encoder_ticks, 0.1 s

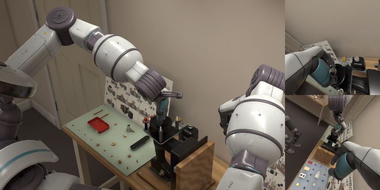R joints 126 65 -78 89 116 -94 -55, 686 -416 1168, -2 -17 -99, 10 98 -17, 4, tips 22 40 153, 24 76 155, 8 54 93. L joints 142 12 -105 106 81 -99 129, 671 -87 1081, 0 1 -100, -77 -64 -1, 27, tips 22 -33 153, 33 -81 154, 9 -80 155. Torso joints 424. Base. Camera -111 -908 1948, 53 63 -56, 75 -67 -4
3483,2792,1156,3055,3372,980,1419,4,22,40,153,24,76,155,8,54,93,3663,2188,848,3249,2969,923,3514,27,22,-33,153,33,-81,154,9,-80,155,424,0,0,2048

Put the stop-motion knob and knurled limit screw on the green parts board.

3483,2792,1156,3055,3372,980,1419,4,22,40,153,23,75,155,8,54,93,3664,2189,850,3248,2971,921,3512,12,23,-44,151,32,-76,153,9,-75,153,424,0,0,2048
